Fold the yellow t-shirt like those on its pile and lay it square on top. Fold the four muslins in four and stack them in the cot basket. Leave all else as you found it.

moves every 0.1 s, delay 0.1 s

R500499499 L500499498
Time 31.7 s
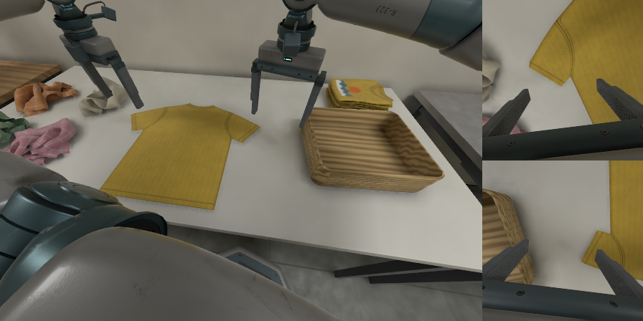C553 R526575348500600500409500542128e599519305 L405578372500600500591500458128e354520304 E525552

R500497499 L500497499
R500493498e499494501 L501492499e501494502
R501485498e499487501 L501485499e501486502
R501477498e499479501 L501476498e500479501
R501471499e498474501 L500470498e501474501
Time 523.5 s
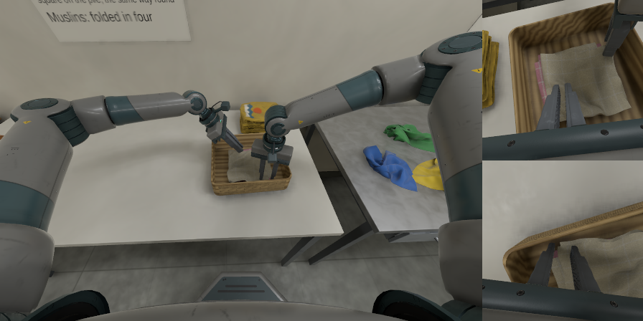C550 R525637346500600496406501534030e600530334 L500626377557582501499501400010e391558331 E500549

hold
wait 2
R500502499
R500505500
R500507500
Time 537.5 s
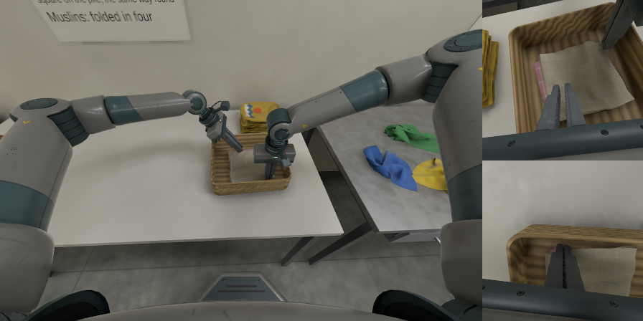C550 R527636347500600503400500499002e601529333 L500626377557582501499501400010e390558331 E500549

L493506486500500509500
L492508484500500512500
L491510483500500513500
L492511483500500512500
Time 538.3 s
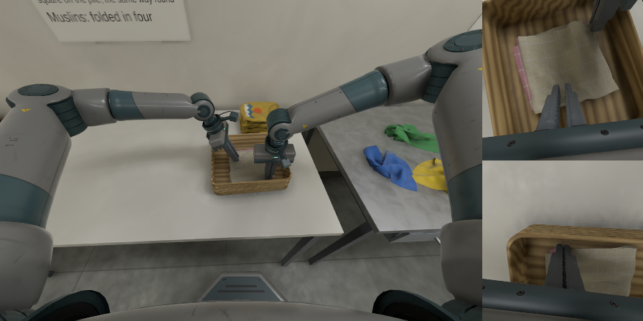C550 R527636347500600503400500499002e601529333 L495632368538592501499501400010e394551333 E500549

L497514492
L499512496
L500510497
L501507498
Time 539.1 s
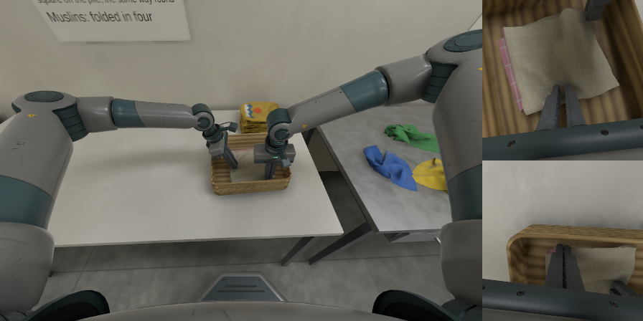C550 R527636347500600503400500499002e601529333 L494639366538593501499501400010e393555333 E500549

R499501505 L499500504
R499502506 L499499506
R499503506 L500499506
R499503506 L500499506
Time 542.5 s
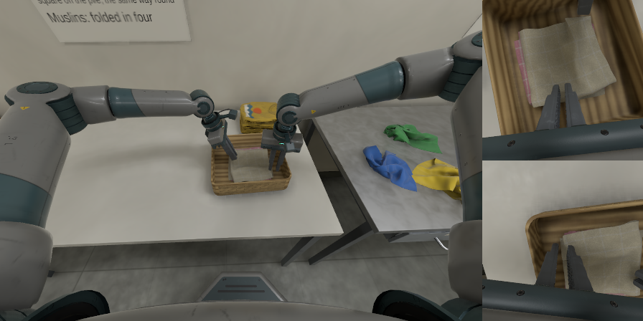C550 R533630355498600502401498517017e607526330 L493631371536593501499501400010e394550333 E500549

R497492509499515502500e498498500 L499494504500500501500
R498493509499515502497e497497500 L499494504500500501500
R497494508499515502500 L500494504
R497494508499516501500 L499495504500500501500
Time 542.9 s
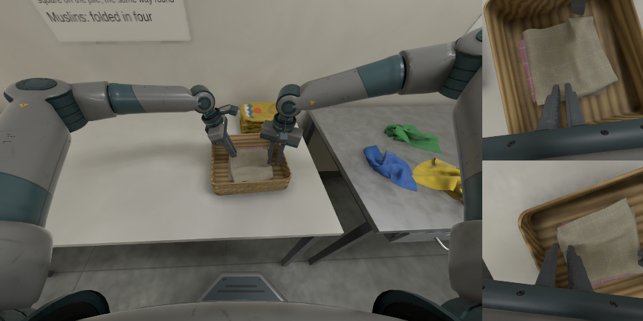C550 R531626359496600500408496539014e606525329 L493628373535594500499501400010e395548334 E500549

R497495509499516501500 L499495504500500502500
R497494509499517501500 L499495505
R497495510499517502500 L499495505
R497495510499517502497 L499496505500500501500
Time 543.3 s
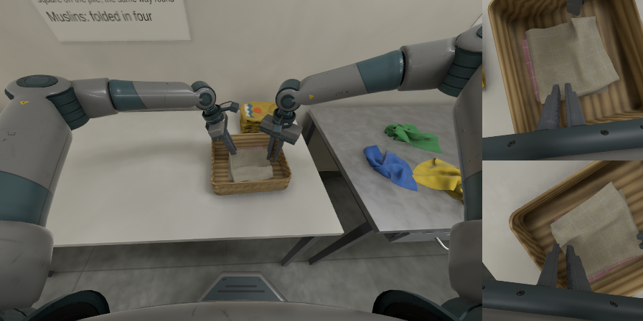C550 R530624363494600499417496556014e605524329 L493627375533594500499500400010e397547334 E500549

R497496510500517502500 L499496505
R497496510500516501500 L499496505500500501500
R497497509499516501500 L499496505
R497497510499515501500 L499497504
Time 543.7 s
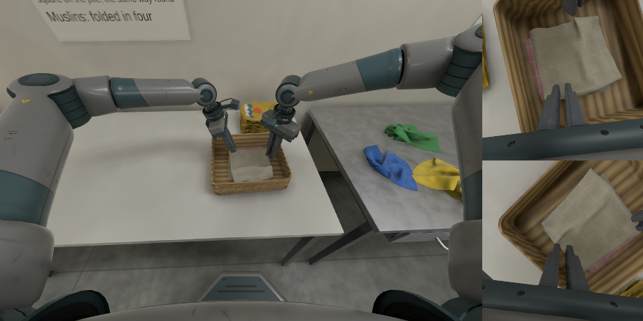C550 R529623366492600499430495572011e605524330 L492625377532595500499500400010e398547335 E500549

R497497509499514502500 L499497503500500501500
R497497509499514501503e494500503 L499498503
R498498508500513501500e494500503 L500498502
R498499507500511501496e494500503 L500498502
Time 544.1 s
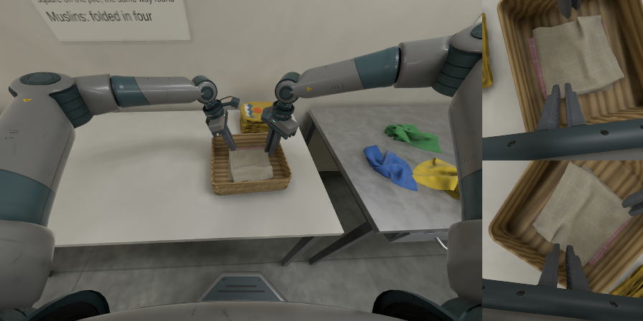C550 R528622370491600499442495581012e604524330 L492625378532595500499500400010e399546335 E500549

hold
hold
R499498500500501500500
hold
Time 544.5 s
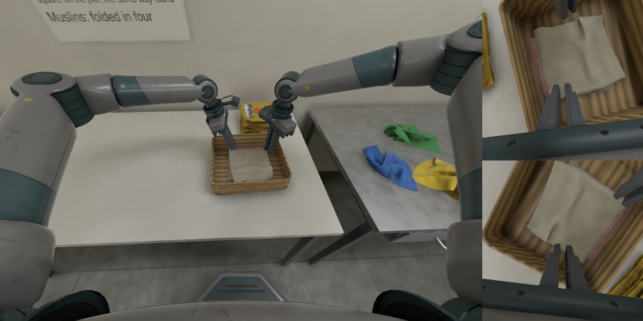C550 R528623372490599500452495588010e603524331 L492625379531595500499500400010e399546335 E500549

L499499499
R500499499
hold
hold
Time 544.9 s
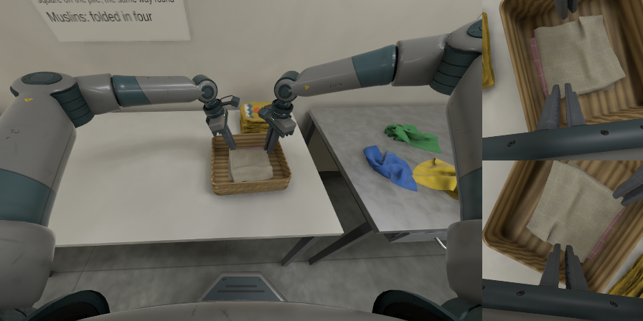C550 R528622372490599500453495588010e602524331 L492625379531595500499500400010e399546335 E500549

R501500496500501500500 L500499496501500501503
R501502493500502500500 L500499492501500501508
R502505487500505499500 L501500484500500502500e501494500
R503507483500508498500 L501501478500500503507
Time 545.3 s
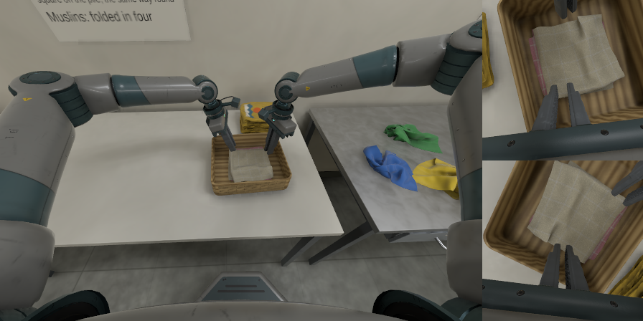C550 R528623371490599500454495589010e603524330 L492625378530595501499501400018e399546335 E500549

R503510479499510497500 L501502472500500504500
R504512479499511497500 L501503470500500505508
R502514478499511498500 L501504469500500505500
R502515479499510498500 L501506470500500505504
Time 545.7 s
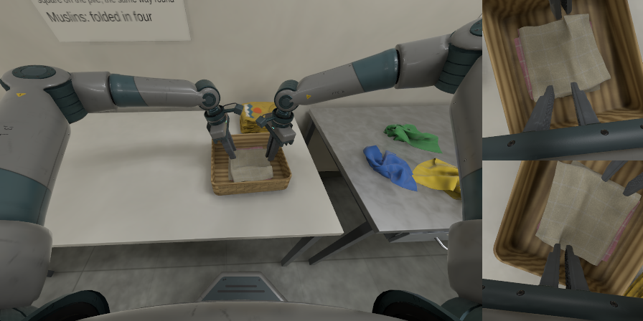C550 R529627365493600500465497594010e603523330 L492626369526597501499501400033e399543335 E500549

R502516479499508498500 L501507469499500504500
R502516480 L501509470499500503503e503498501
R501517482e497506503 L501512471
R501517486500501500500e497507503 L501516474
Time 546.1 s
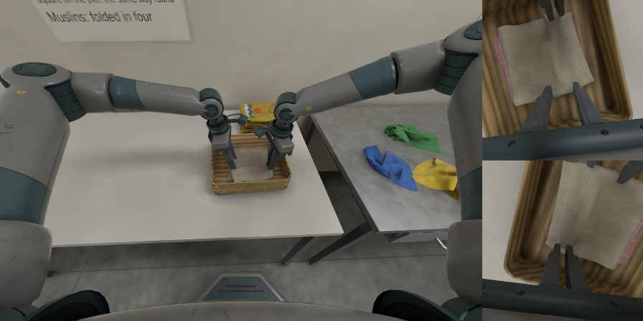C550 R530632358495600500473499596010e603523331 L493629359521598500500500400040e399542335 E500549

R500516491 L501519481
R500514496 L500520490
R500511498 L499518496
R500507499 L499517498
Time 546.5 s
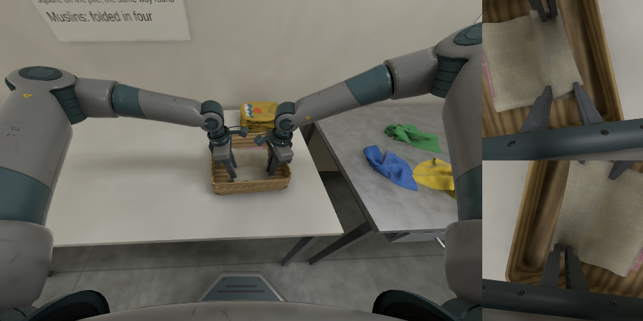C550 R530637355495600500474499596010e602525332 L493634354521598500499500400040e399544335 E500549

R500503501 L499512498
R499500503 L500508499
R499499507
R499499511 L500501499
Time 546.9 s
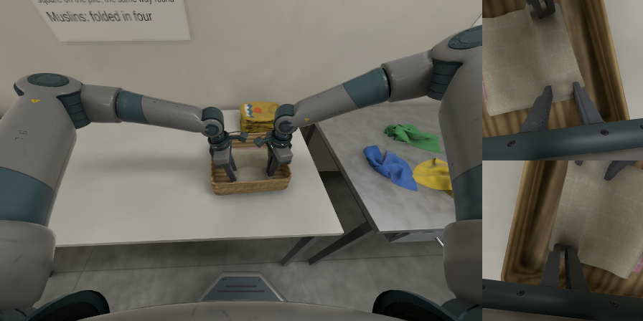C550 R530639356495600500473499596010e602527332 L493639353521598500499500400040e399547335 E500549

R499499515 L500497499
R499499518 L499493499
R499499520 L499486500
R499500520 L499482501
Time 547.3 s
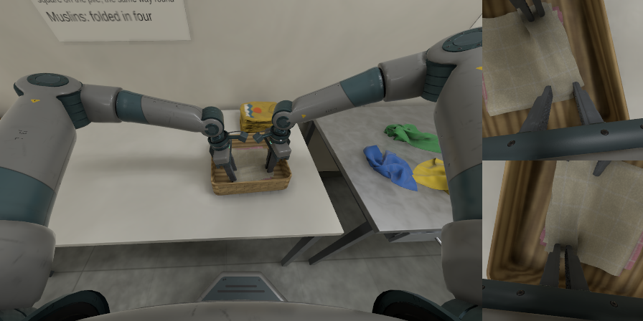C550 R529639361495600500473499596010e601528333 L493638353521598500499500400040e399547335 E500549

R499499520 L499481506
R498499520 L499484513
R498499521 L498488522
R498499521e489505505 L499491528e508497504
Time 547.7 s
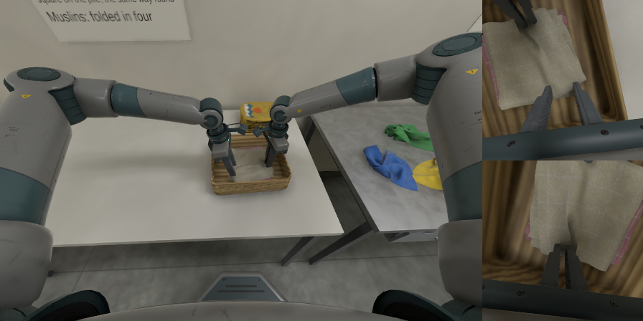C550 R529639369495600500473499596010e599530334 L492633356521598500499500400040e399544335 E500549

R498499521 L499494532
R499499521 L499496533
R498499520 L498499534
R498499521 L499502534
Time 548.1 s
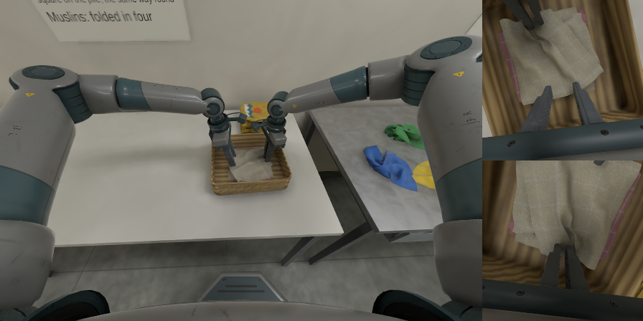C550 R528640375495600499474499596010e596532335 L492631366521598500499500400040e401543336 E500549

R497498520 L499504530
R498499519 L499506525501500500500
R498499516 L499509516
R498499513 L500513508
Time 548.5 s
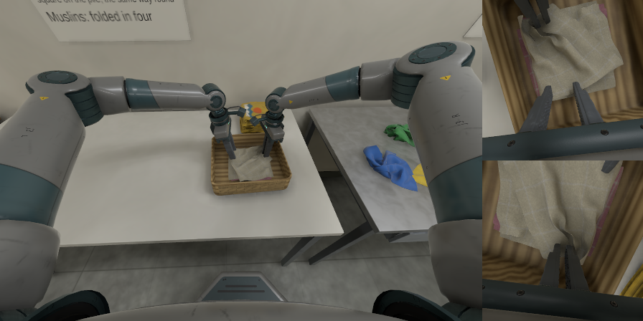C550 R528639383495600499474499596010e593534337 L491633378521598499499500400040e404546337 E500549

R498499508 L500514503e505509502
R499500505 L500514501e505508502
R500501503 L500511500
R500503502 L500508499
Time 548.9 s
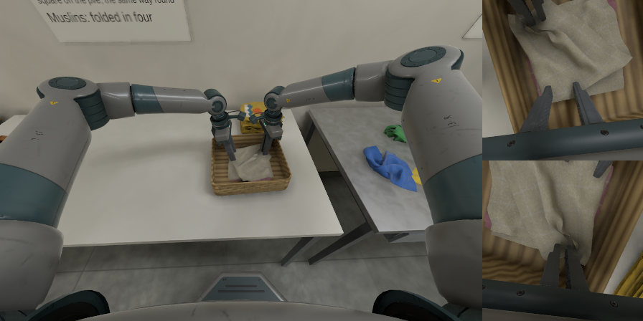C550 R527640387495600500473499596010e591536338 L491638379521598500499500400040e406550338 E500549

L500504499
hold
hold
hold
hold
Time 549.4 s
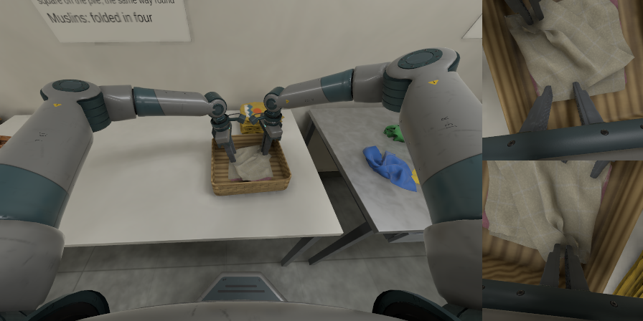C550 R527641387495600500473499596010e590537338 L491640379521598500499500400040e406551338 E500549

R500494499 L499494499500500500497
R500487499 L499488499500500500495
R499476499 L499478499
R499468497 L499470498500500500497
R499465494500504501500 L498466496
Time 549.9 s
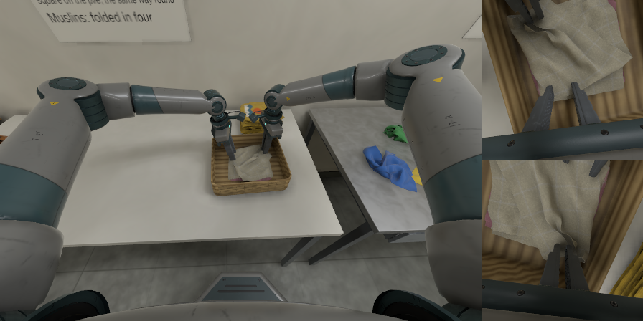C550 R527638387495600500473499596010e591535337 L491637379521598500499500400035e406549337 E500549

R500465489499508503500 L497466493500500499500e495480497
R501467483499510504500e515480490 L495468490e491482494
R501468477499511505500 L494469488500500498500e488485494
R501470472499511504500 L492471486e486487493
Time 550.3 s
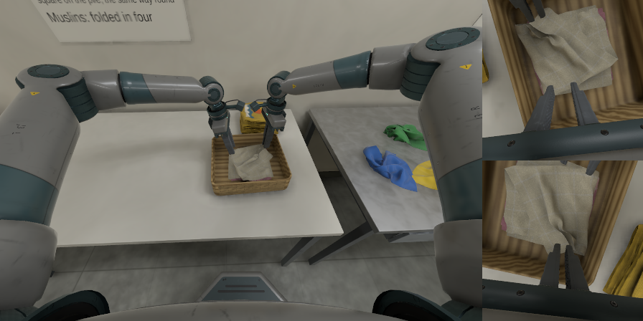C550 R527626384492600500480499598010e595528335 L490625378522598500499500400032e403542336 E500549

R500474469498511504500 L491473484500500498500
R500481473498508503500 L492480486
R501487479499506503500 L494486489
R501493488
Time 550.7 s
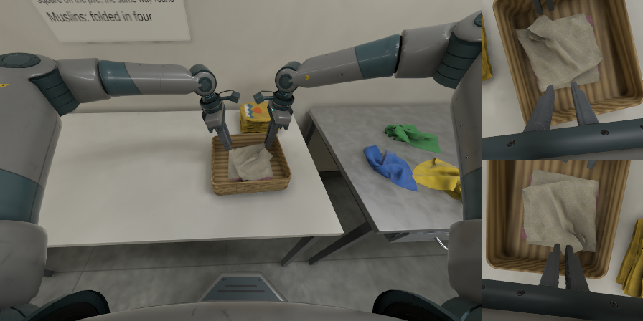C550 R527617376488599500492499600010e602520330 L488617374524597501499501400032e397537333 E500549

R501497494 L499497497
hold
hold
R501500500500500499503 L500499497500499500500
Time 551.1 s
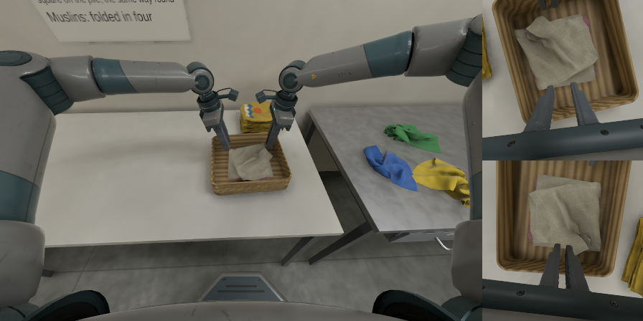C550 R527615372486599500496499600010e604518328 L487615372524597500499500400032e396536333 E500549

R503501501500501498509 L500500496499497500500
R507504504500501496500 L501501493498494500500
R510508506500501495509 L501503490498491500500
R512512508500501494500 L502505486497488500500
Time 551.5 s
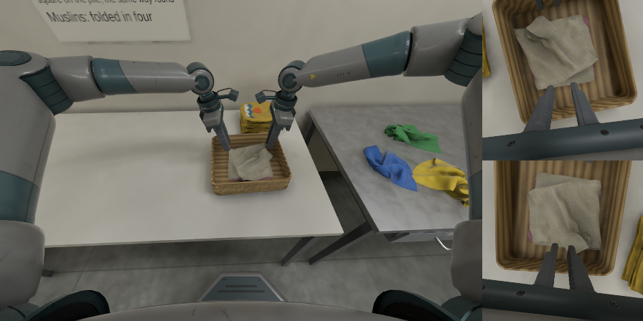C550 R528615373488599500496499600019e603518329 L487615371524597500503499400032e396536333 E500549

R512515508500502493508 L503506485497486500500
R511517507500502492500 L504507484496485500500
R509519506500502493500 L505507485496485499500
R507521505500501495500 L505509485496485499500e502501501
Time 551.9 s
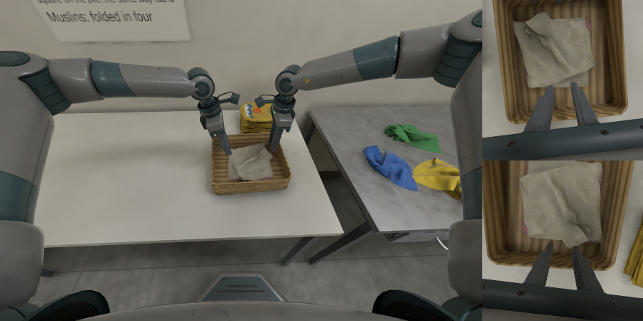C550 R532621376495600500498500600036e600520331 L488617366524597500518496402032e395536332 E500549

R505523504 L506511485496484500500
R505526503e493515507 L507512485496485500500
R504526502 L507511487496485500500
R503525501 L505509490497488500500
